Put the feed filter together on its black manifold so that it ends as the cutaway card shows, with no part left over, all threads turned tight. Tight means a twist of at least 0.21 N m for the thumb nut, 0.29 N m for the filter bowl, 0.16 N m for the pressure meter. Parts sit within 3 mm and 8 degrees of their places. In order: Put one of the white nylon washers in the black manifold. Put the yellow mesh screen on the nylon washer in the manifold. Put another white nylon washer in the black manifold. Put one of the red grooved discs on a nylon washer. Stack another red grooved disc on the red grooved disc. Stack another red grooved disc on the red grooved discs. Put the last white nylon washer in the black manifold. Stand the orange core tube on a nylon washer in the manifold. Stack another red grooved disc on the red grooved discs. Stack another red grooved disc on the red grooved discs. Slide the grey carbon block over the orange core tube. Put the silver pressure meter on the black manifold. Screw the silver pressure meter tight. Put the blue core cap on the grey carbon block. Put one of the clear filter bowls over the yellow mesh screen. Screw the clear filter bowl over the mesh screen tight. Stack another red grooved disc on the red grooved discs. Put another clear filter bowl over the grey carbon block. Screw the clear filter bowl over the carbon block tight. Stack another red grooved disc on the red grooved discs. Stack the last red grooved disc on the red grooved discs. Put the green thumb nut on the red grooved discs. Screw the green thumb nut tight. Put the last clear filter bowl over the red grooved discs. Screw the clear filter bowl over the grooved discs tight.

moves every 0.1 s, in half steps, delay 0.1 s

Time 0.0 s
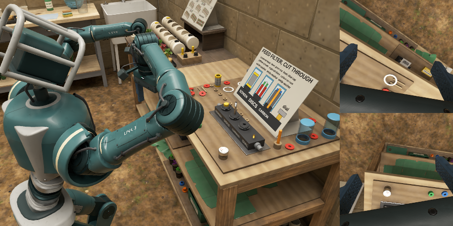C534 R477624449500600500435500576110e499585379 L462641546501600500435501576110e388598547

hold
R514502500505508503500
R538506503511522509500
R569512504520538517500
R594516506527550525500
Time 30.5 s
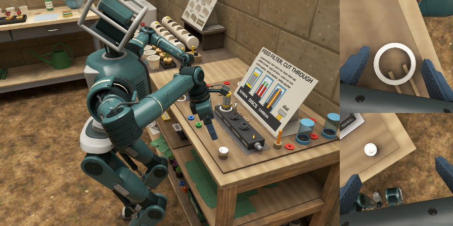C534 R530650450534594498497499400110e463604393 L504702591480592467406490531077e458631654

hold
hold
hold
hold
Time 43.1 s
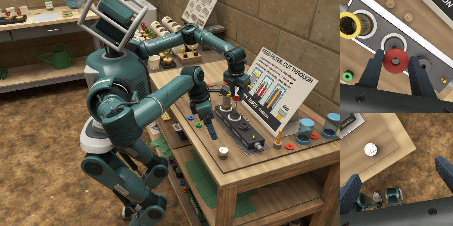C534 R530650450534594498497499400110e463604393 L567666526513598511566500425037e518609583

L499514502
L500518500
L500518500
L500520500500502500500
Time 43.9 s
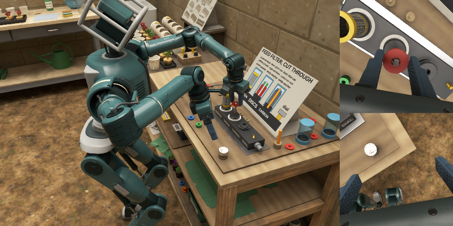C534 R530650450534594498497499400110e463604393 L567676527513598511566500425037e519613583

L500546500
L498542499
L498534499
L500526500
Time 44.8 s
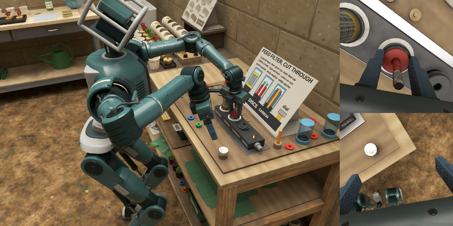C534 R530650450534594498497499400110e463604393 L567687527513598511566500425037e520619583

hold
hold
hold
hold
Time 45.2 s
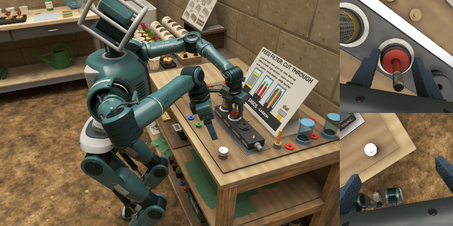C534 R530650450534594498497499400110e463604393 L567687527514598511566500425049e521619583

hold
L500472500500500500504
L500442500
L500410504
L497394512
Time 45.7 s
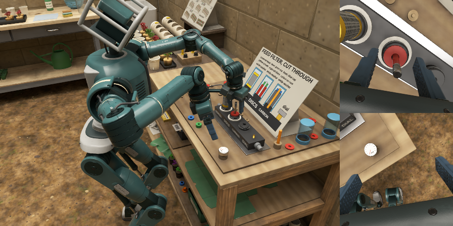C534 R530650450534594498497499400110e463604393 L567677527514598511566500425053e520614584

L491394540500504500500
L482410572500510500500
L476444601499514502500
L472476618501516503500e459484612
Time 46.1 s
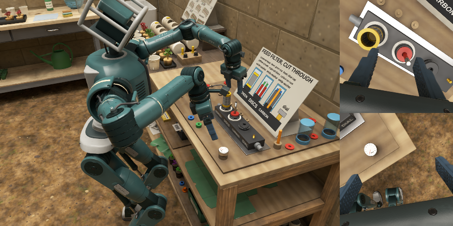C534 R530650450534594498497499400110e463604393 L564658540515598510561499421053e514605598

L469500625502516501500
L468508627502518501500
L468518624501518503500
L470526624501518503500
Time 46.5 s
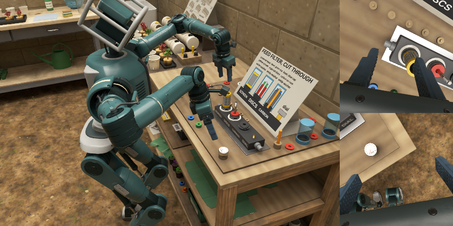C534 R530650450534594498497499400110e463604393 L556660570515598508549500413053e503607622

L470536621500518500500
L472544618500518500500
L471552615502518501500e424536570
L472558613502516501500
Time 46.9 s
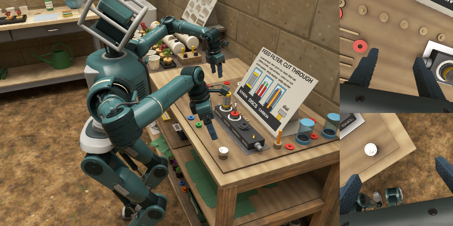C534 R530650450534594498497499400110e463605393 L551668592516598506538500408053e487615640

L472560610502516501500
L471564608501518503500
L474564602500518500500
L476560596500514500500
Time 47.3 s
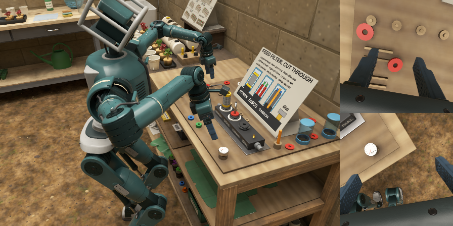C534 R530650450534594498497499400110e463605393 L546681614517599504526500403053e471624650

L480546575500512500500
L486532555502508501500
L493516529
L496506509500502500500
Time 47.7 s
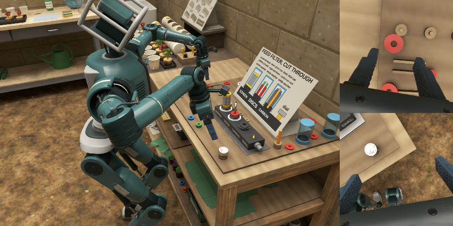C534 R530650450534594498497499400110e463605393 L543689627517599504520500402053e464627652

L500500500
hold
hold
hold
L504518500
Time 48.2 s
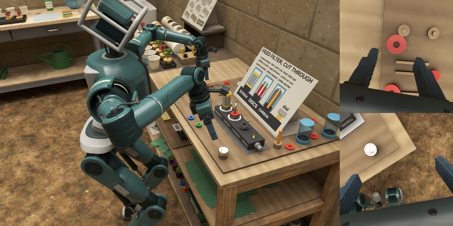C534 R530650450534594498497499400110e463605393 L543689627517599503520500402053e464627652

L509536501
L511546502
L512542500501498498500
L509536501e513496494
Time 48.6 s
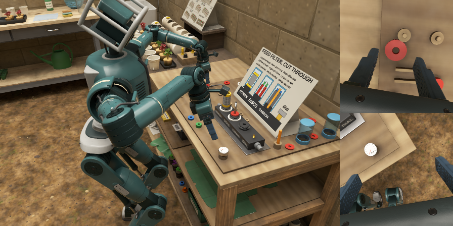C534 R530650450534594498497499400110e463605393 L545697627517598504520500402053e467628652

L506530502500500500500
L506524502
L503524499
L502516501
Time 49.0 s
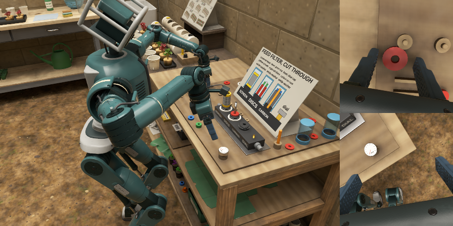C534 R530650450534594498497499400110e463604393 L546703627517599504520500402053e469628651

hold
hold
hold
L500498500500500500476
hold
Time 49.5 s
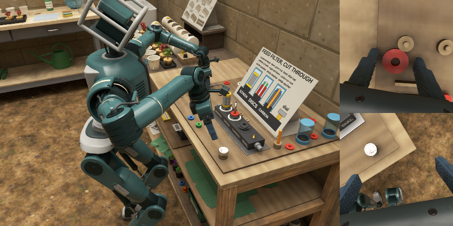C534 R530650450534594498497499400110e463604393 L546703627517598504520500402051e469628651

hold
hold
hold
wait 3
L503480488
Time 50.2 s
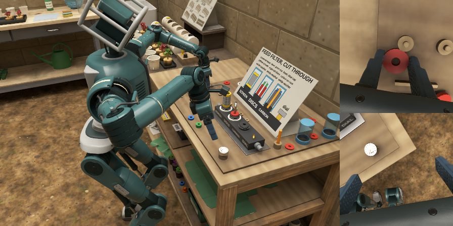C534 R530650450534594498497499400110e463604393 L546703627517598504520500402037e469628651

L507458474
L515440443
L517434418
L521430401
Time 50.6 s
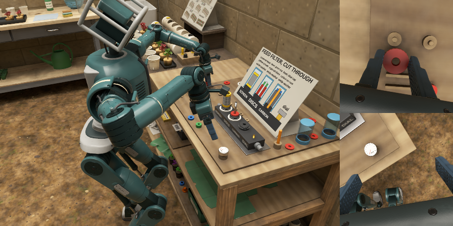C534 R530650450534594498497499400110e463604393 L548694619517598504520500402037e473625649

L523428398500500500500
L523428394e563458462
L524430392
L525436390
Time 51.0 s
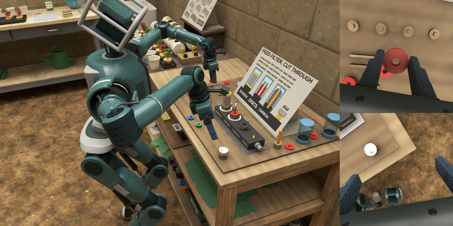C534 R530650450534594498497499400110e463604393 L553677594517598504520500402037e487618641

L525442388
L524448385
L526456381
L527464380e562466411
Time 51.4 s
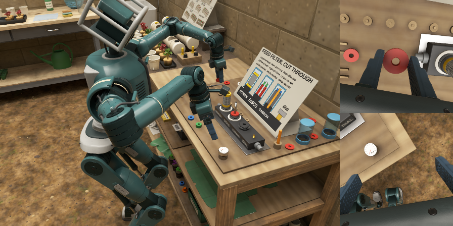C534 R530650450534594498497499400110e463604393 L557667573517599504520501402037e501611626

L527472377
L527478377
L526486374
L526496379
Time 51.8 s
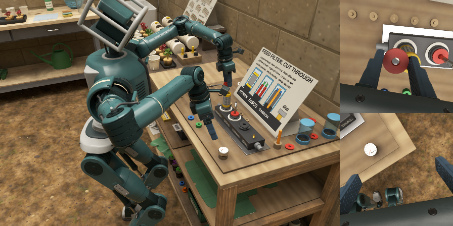C534 R530650450534594498497499400110e463604393 L563661544516599504520501402037e513606604

L523506391
L518520421
L511528453
L506522480
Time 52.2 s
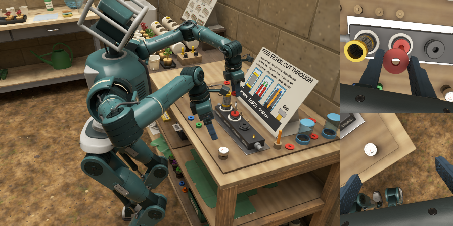C534 R530650450534594498497499400110e463604393 L567664527516599504520501402037e518609588

L503508495
hold
hold
L499508502500500496500
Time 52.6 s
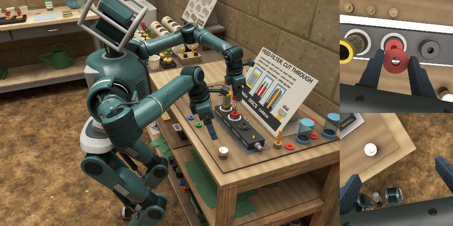C534 R530650450534594498497499400110e463604393 L567666526517599504520500402037e518609587

L498516503501500491500
L498520503501500491500
L501520503
L502524501
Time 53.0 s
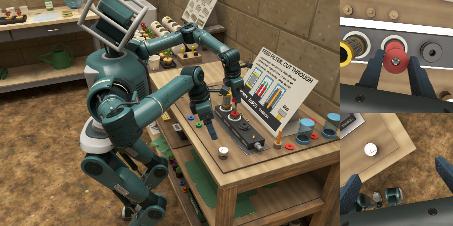C534 R530650450534594498497499400110e463604393 L567670526522598504520500402037e518610589

L502530501
L500542500
L498550499
L498550499
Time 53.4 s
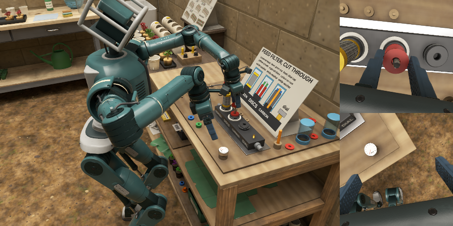C534 R530650450534594498497499400110e463604393 L567679526522598504520500402037e519614589

L500544500e504516498
L500534500e502508497
L500524500
L498514499
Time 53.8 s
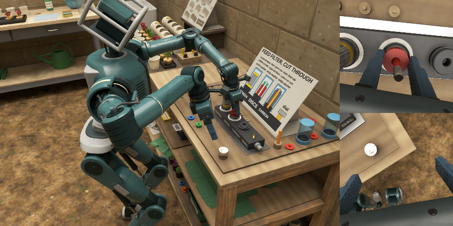C534 R530650450534594498497499400110e463604393 L567685526522598504520500402037e520617588

hold
hold
L500500500
hold
hold
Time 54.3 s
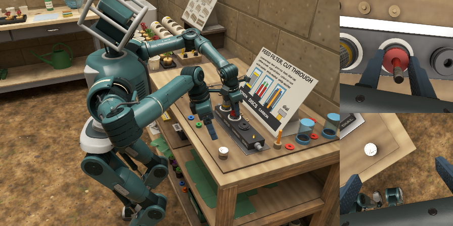C534 R530650450534594498497499400110e463604393 L567685526522598504520500402037e520617588

hold
L500500500500500500513
hold
hold
hold
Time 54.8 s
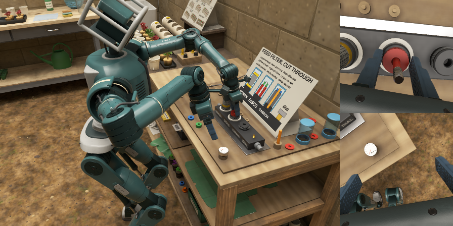C534 R530650450534594498497499400110e463604393 L567685526522598504520500402049e520617588

hold
hold
L500478500501500498504
L499450502
L494420513
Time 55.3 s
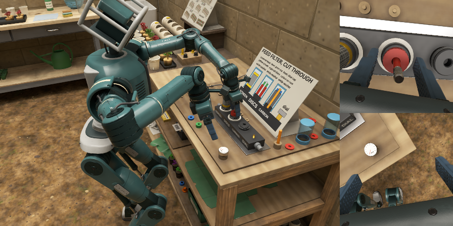C534 R530650450534594498497499400110e463604393 L567682526522597505520500402054e519614589

L488406530500496500500
L474410562503478499500
L461430589508460498500
L454460608511452498500
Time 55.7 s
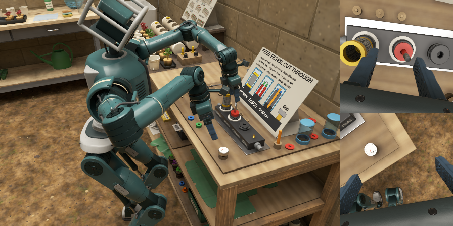C534 R530650450534594498497499400110e463604393 L563664535522597508530501405054e514604598

L450484618513452499500
L448506621513452499500e458484576
L446520620511452498500
L445536615511450498500
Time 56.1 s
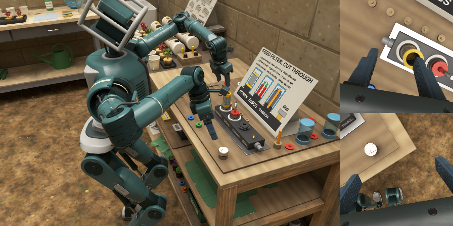C534 R530650450534594498497499400110e463604393 L553662559519595523560507421054e506601614

L447552611513448499500
L451564606513450499500
L453570603513452499500
L456572591511454498500e476530541
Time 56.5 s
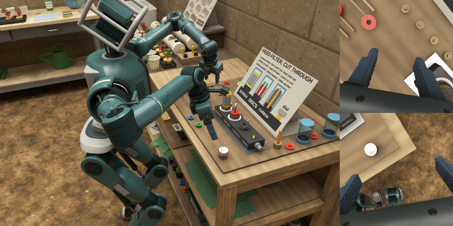C534 R530650450534594498497499400110e463604393 L542673582510593536585511448054e499607627

L463572576509460497500e481526530
L475564550507476497500e489526521
L484552528
L494528510
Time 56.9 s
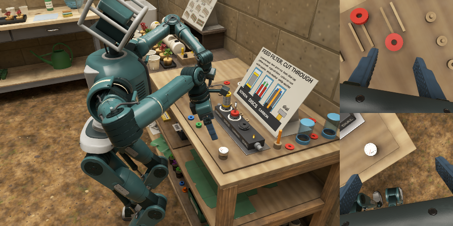C534 R530650450534594498497499400110e463604393 L536687596503590543595511470054e496612632

L498510503
hold
hold
L502516508499500502500
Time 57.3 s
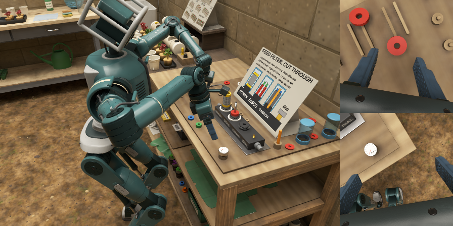C534 R530650450534594498497499400110e463604393 L535689597503590543595512469054e496613633

L504532517
L505540522496498502500
L504538519e493536515
L502532516
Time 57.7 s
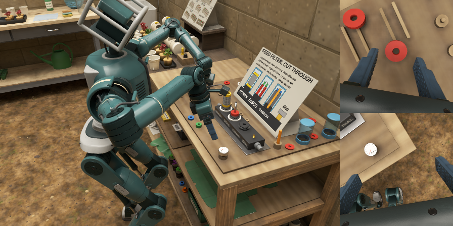C534 R530650450534594498497499400110e463604393 L536696601501591541595512470054e495618635

L500526514
L501522510
L499522509
L500514507
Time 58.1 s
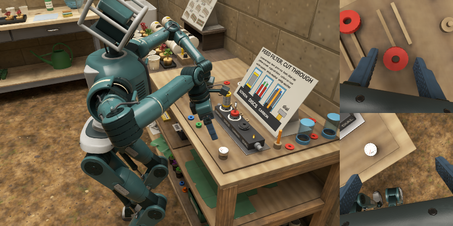C534 R530650450534594498497499400110e463604393 L536702603501591541595512470054e495621636

hold
L500500500
hold
L500500500500500500476
L500500500
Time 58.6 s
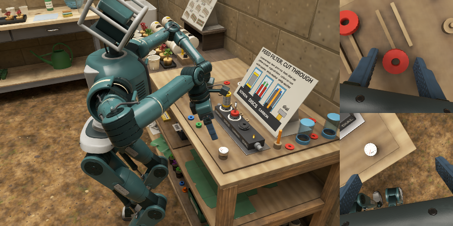C534 R530650450534594498497499400110e463604393 L536702604501591541595512470051e494621636

hold
hold
hold
hold
L500500500500500500492
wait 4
L502478494
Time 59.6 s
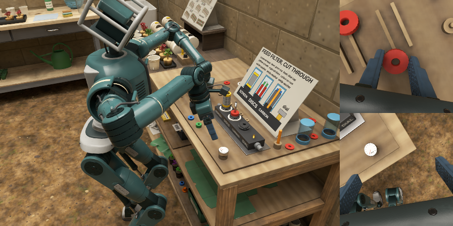C534 R530650450534594498497499400110e463604393 L536702604501591541595512470037e494621636

L506454483499502502500
L517436459494508501500
L528430435493516500500
L536426418490520501500
